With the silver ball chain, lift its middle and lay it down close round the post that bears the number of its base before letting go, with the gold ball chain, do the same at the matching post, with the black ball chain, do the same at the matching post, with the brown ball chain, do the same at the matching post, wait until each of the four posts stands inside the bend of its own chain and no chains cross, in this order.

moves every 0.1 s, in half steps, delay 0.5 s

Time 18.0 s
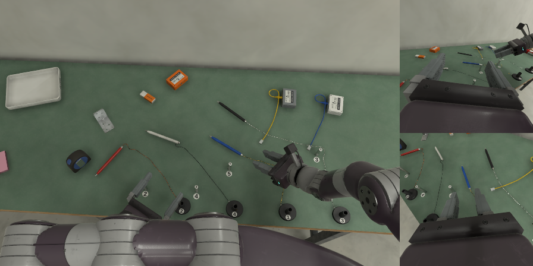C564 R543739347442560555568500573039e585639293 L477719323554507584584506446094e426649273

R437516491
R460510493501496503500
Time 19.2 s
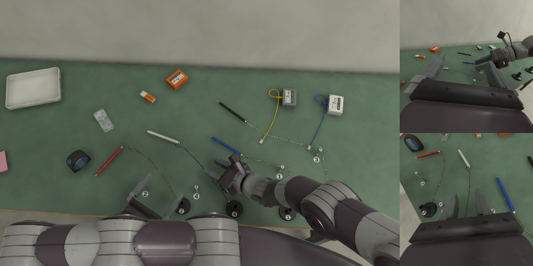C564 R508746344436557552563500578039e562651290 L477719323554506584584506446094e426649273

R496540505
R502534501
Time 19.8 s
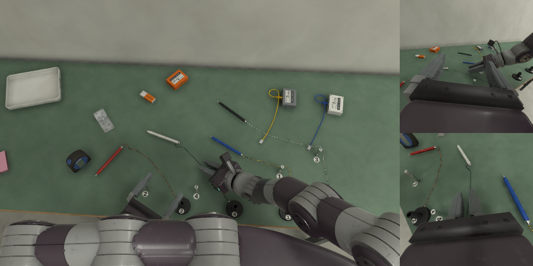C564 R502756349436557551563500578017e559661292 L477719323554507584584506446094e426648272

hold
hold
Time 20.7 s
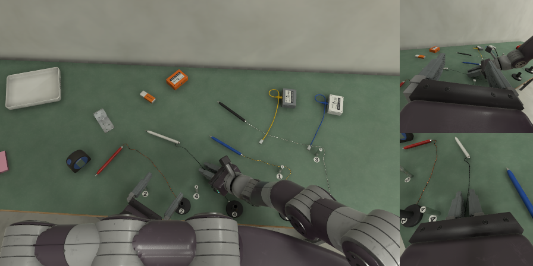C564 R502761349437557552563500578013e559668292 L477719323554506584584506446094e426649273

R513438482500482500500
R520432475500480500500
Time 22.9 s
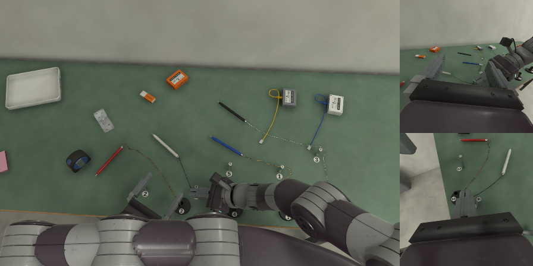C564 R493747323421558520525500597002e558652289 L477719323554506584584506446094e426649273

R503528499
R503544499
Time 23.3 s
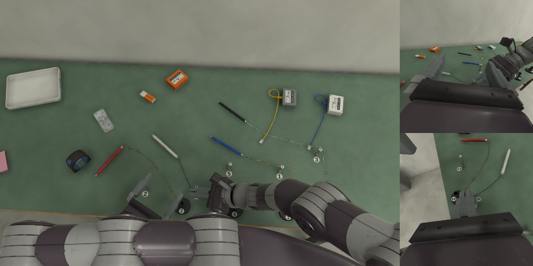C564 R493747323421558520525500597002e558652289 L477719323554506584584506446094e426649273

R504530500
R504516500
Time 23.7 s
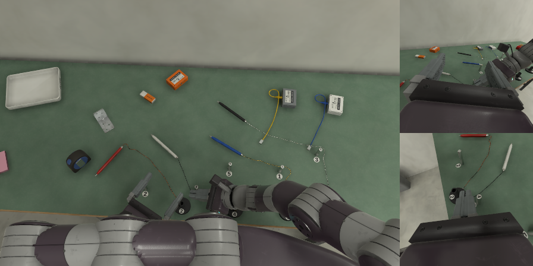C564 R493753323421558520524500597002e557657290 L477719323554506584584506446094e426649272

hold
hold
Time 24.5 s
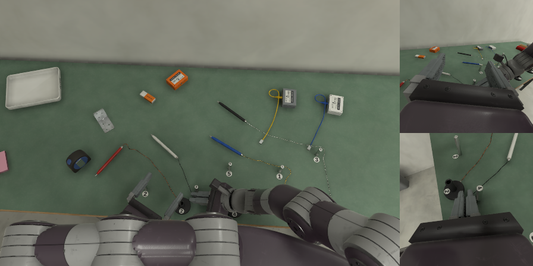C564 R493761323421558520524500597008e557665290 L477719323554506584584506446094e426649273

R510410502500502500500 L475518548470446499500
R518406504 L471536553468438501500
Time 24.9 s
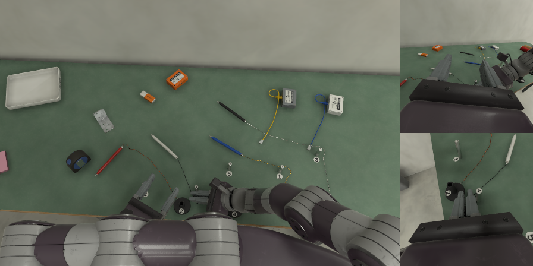C564 R493757323421558520524500597008e557661290 L476719324548509587587504451053e426647272

R560446516497506501500 L477578545470444501500
R570474518498508499500 L483568534476456502500
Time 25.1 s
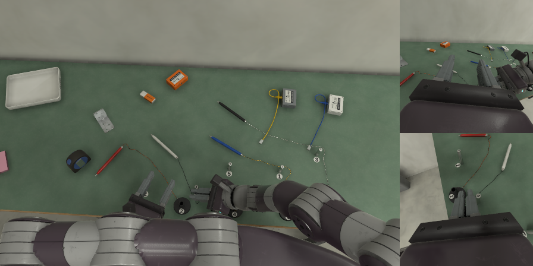C564 R494749323421558520525500597013e558653289 L474719329535517592593500464053e427645275

R557490513500508500500 L489546524484470503500
R537496505 L493528512490480503500
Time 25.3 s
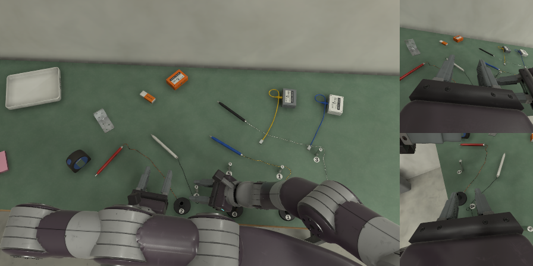C564 R496739323421558521526499597040e560644288 L471723335514528595599497486053e428647283

R517498500500502500500 L495514502
R504498500
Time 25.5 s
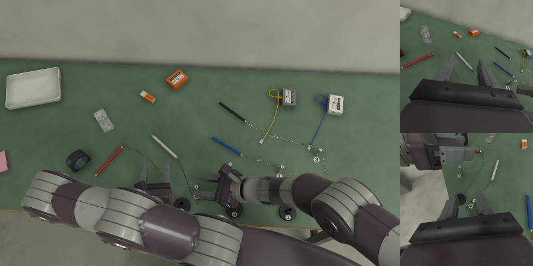C564 R500730325421557523528499596040e564635287 L467731341493541591599495510053e432653302

L498498499500498500500
hold
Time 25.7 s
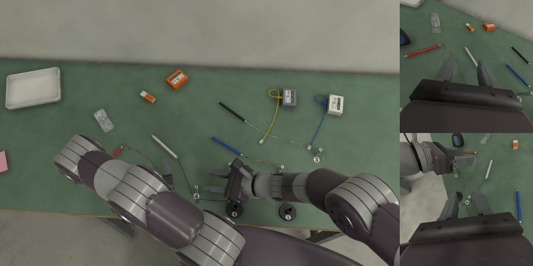C564 R507727327422558525531500595040e568632287 L465740345479550584597497526053e442657320

hold
hold
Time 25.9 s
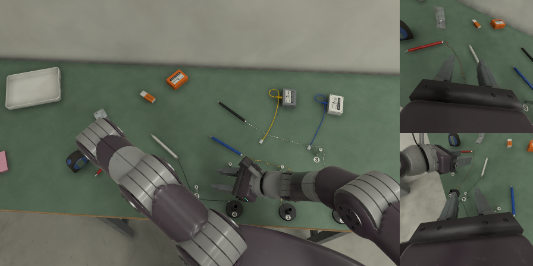C564 R512727328422557526532500595040e571631287 L464743346473553581595499533053e449658328

hold
L503498497
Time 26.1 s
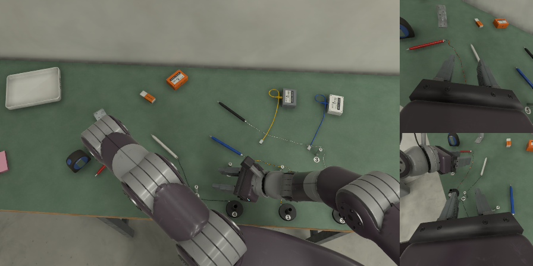C564 R512726328423558527533500594040e571631287 L464744346471553580594500534053e450659329

hold
hold
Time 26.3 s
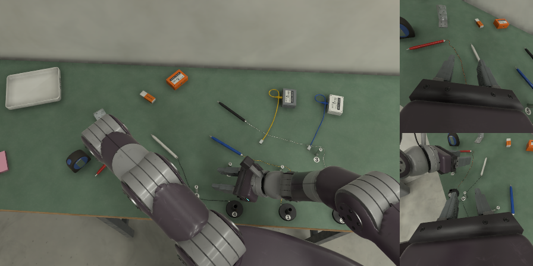C564 R512727328423558527533500594040e571631287 L464744346471553580594500534053e451659330

hold
L497508507500500500460
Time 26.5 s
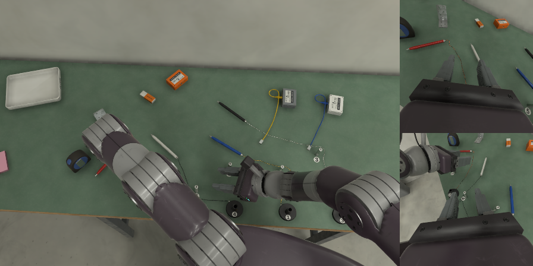C564 R512726328423558527533500594040e571631287 L464744346471553580594500534053e451659330

L494520517500500500460
L492536521500500500473
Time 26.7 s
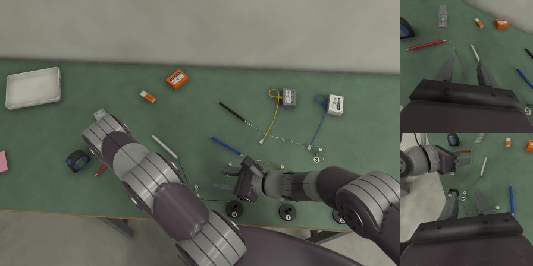C564 R512726328423558527533500594040e571631287 L464744346471553580594500534053e451659330

L493546519
L496548511
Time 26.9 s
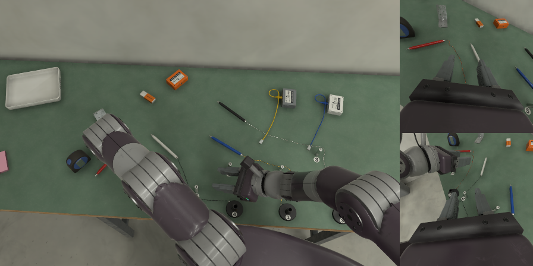C564 R512726328423558527533500594040e571631287 L464744346471553580594500534053e451659330

L499542504
L501536498
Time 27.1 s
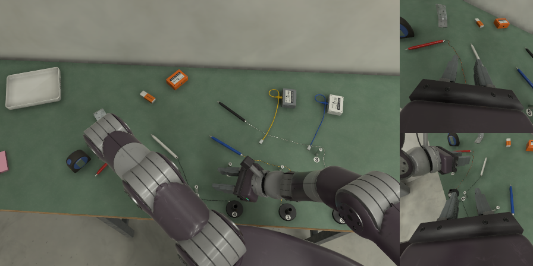C564 R512726328423558527533500594040e571631287 L463746348471553580594500534013e452660331

L501528496
L501520498
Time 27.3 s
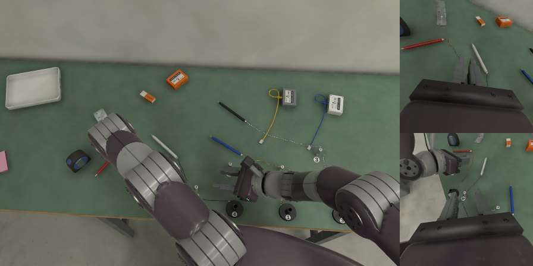C564 R512726328423558527533500594040e571631287 L462752351471553580594500534012e453663332

L501512498
L501506498
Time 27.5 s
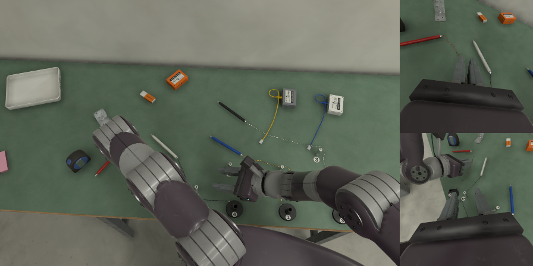C564 R512727328423558527533500594040e571631287 L462756351471553580594500534012e454665332

hold
hold
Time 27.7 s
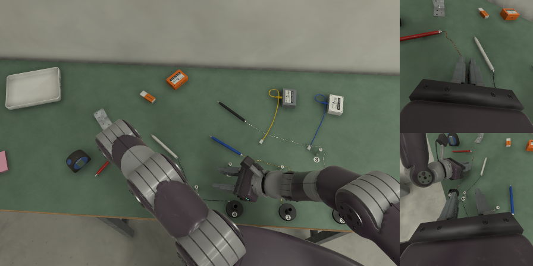C564 R512726328423558527533500594040e571631287 L462760351471553580594500534012e454669332

hold
hold
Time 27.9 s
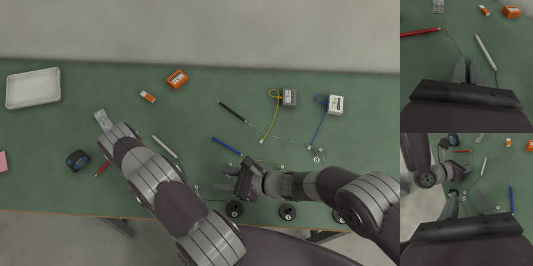C564 R512726328423558527533500594040e571631287 L462762352471553580594500534012e455671332

L501500496
hold
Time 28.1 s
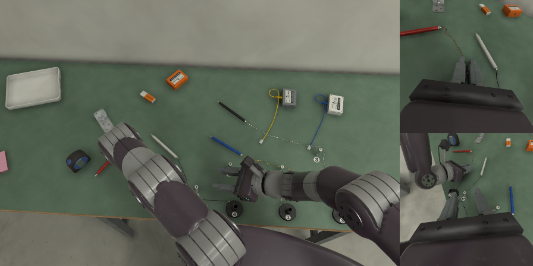C564 R512727328423558527533500594040e571631287 L462762352471553580594500534012e455672332

L501500498
hold
L503498499
L503498499500500500494
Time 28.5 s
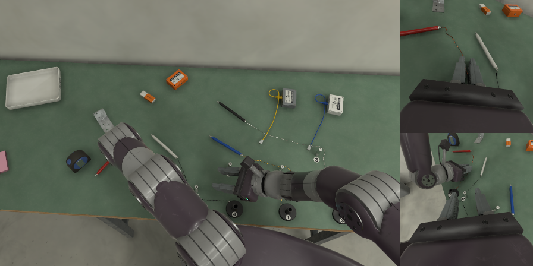C564 R512727328423558527533500594040e571631287 L462763351471553580594500534012e455672332

L501498496
hold
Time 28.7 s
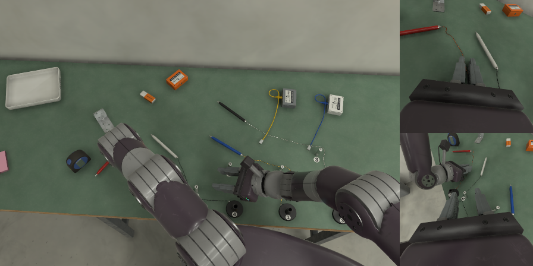C564 R512726328423558527533500594040e571631287 L462763351471553580594500534012e455673331

hold
L503496497
L502486494500498500500
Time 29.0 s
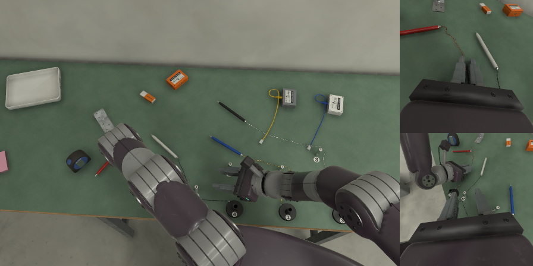C564 R512726328423558527533500594040e571631287 L462763351471553580594500534012e455673332

L503470493498498499500
L504452489498498499500
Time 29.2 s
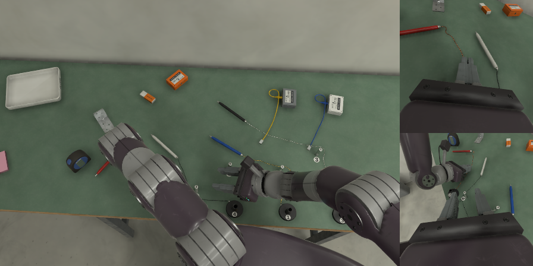C564 R512727328423558527533500594040e571631287 L462763351471553580594500534002e455673331

L509438482496496499500
L517434472496496499500
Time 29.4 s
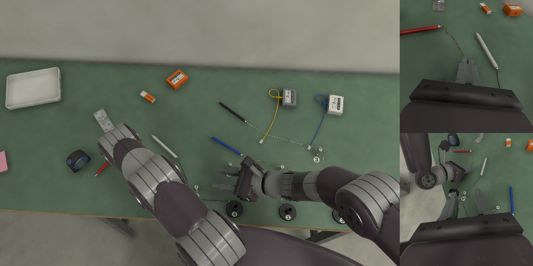C564 R512726328423558527533500594040e571631287 L462763351471553580594500534002e455673331

L517436466496496499500
L502452456496496499500
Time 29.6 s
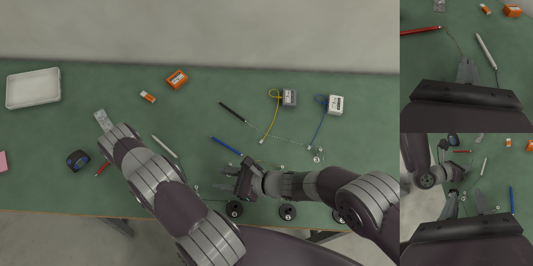C564 R512727328423558527533500594040e571631287 L462761350470554579594500535002e455672332

L479470449496496499500
L457496450496496499500
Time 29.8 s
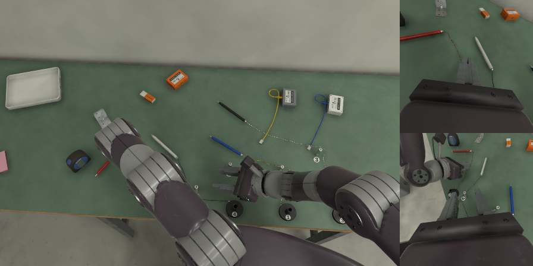C564 R512727328423558527533500594040e571631287 L462755349470555578593500536002e454667332

L445516454496496499500
L452520456496496499500
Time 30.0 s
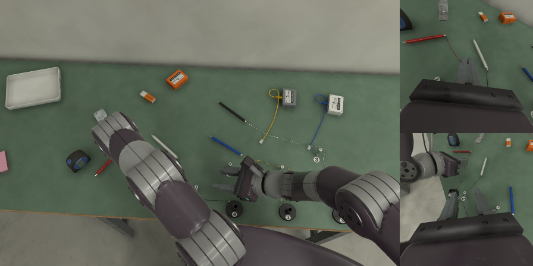C564 R512727328423558527533500594040e571631287 L464748346469557577593500537002e455662333

L467516458496496499500
L479508466
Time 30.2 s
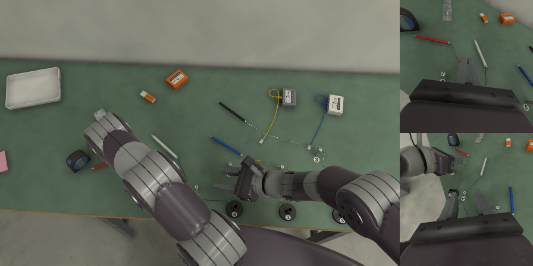C564 R512727328423558527533500595040e571631287 L464743341468558575592500539002e452658330

L488504476498500499500
L496500488498500499500
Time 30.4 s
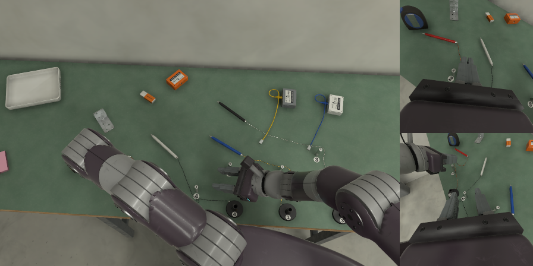C564 R512726328423558527533500595040e571631287 L457745335467560573591500541002e439656314

L500498496
hold
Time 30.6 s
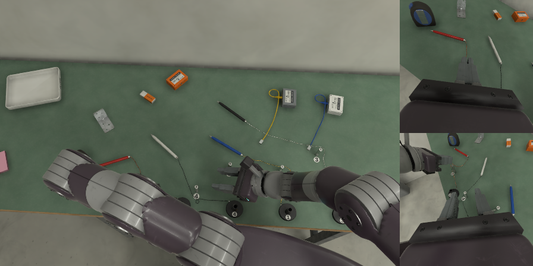C564 R512726328423558527533500594040e571631287 L453746332467560572591500542002e436656309

hold
hold
